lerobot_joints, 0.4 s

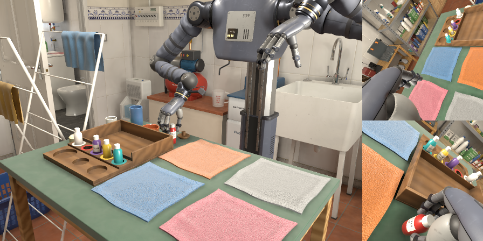R joints 7 49 -65 129 -11 -81 85, 324 -179 59, 0 0 -100, 98 -18 0, 33, tips 15 23 124, 21 71 126, 4 71 125, -13 70 122, -28 73 110. L joints 4 78 15 136 92 -76 5, 380 281 382, 0 0 -100, -77 64 0, 96, tips 15 12 123, 21 -106 124, 4 -106 125, -13 -107 122, -28 -104 102. Torso joints 872. Base. Camera 1237 634 507, -73 -61 -32, -64 77 -1
{"right_j1.pos": 6.7, "right_j2.pos": 48.6, "right_j3.pos": -64.6, "right_j4.pos": 129.3, "right_j5.pos": -11.5, "right_j6.pos": -81.4, "right_j7.pos": 84.6, "right_grip.pos": 34, "right_thumb_x.pos": 15.1, "right_thumb_y.pos": 22.9, "right_thumb_z.pos": 124.4, "right_index_x.pos": 20.8, "right_index_y.pos": 70.8, "right_index_z.pos": 125.8, "right_middle_x.pos": 4.0, "right_middle_y.pos": 70.9, "right_middle_z.pos": 125.5, "right_ring_x.pos": -12.7, "right_ring_y.pos": 70.5, "right_ring_z.pos": 121.7, "right_little_x.pos": -27.7, "right_little_y.pos": 73.3, "right_little_z.pos": 109.6, "left_j1.pos": 4.1, "left_j2.pos": 77.5, "left_j3.pos": 15.2, "left_j4.pos": 135.7, "left_j5.pos": 91.5, "left_j6.pos": -75.5, "left_j7.pos": 5.1, "left_grip.pos": 100, "left_thumb_x.pos": 15.0, "left_thumb_y.pos": 12.0, "left_thumb_z.pos": 123.1, "left_index_x.pos": 21.1, "left_index_y.pos": -105.7, "left_index_z.pos": 124.2, "left_middle_x.pos": 4.0, "left_middle_y.pos": -106.2, "left_middle_z.pos": 125.3, "left_ring_x.pos": -12.6, "left_ring_y.pos": -106.9, "left_ring_z.pos": 121.5, "left_little_x.pos": -28.1, "left_little_y.pos": -104.4, "left_little_z.pos": 102.2, "t1.pos": 871.9, "forward.pos": 0.0, "left.pos": 0.0, "turn_left.pos": 0.0}

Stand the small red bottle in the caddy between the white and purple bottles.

{"right_j1.pos": 6.7, "right_j2.pos": 48.6, "right_j3.pos": -64.6, "right_j4.pos": 129.3, "right_j5.pos": -11.5, "right_j6.pos": -81.5, "right_j7.pos": 84.6, "right_grip.pos": 29, "right_thumb_x.pos": 15.1, "right_thumb_y.pos": 23.7, "right_thumb_z.pos": 123.9, "right_index_x.pos": 20.8, "right_index_y.pos": 70.6, "right_index_z.pos": 125.4, "right_middle_x.pos": 4.0, "right_middle_y.pos": 67.7, "right_middle_z.pos": 125.2, "right_ring_x.pos": -12.7, "right_ring_y.pos": 64.4, "right_ring_z.pos": 121.7, "right_little_x.pos": -27.7, "right_little_y.pos": 67.1, "right_little_z.pos": 109.6, "left_j1.pos": 4.1, "left_j2.pos": 77.5, "left_j3.pos": 15.2, "left_j4.pos": 135.7, "left_j5.pos": 91.5, "left_j6.pos": -75.5, "left_j7.pos": 5.1, "left_grip.pos": 100, "left_thumb_x.pos": 15.0, "left_thumb_y.pos": 12.0, "left_thumb_z.pos": 123.1, "left_index_x.pos": 21.1, "left_index_y.pos": -105.7, "left_index_z.pos": 124.2, "left_middle_x.pos": 3.9, "left_middle_y.pos": -106.2, "left_middle_z.pos": 125.3, "left_ring_x.pos": -12.6, "left_ring_y.pos": -106.9, "left_ring_z.pos": 121.5, "left_little_x.pos": -28.2, "left_little_y.pos": -104.4, "left_little_z.pos": 102.2, "t1.pos": 871.9, "forward.pos": 0.0, "left.pos": 0.0, "turn_left.pos": 0.0}
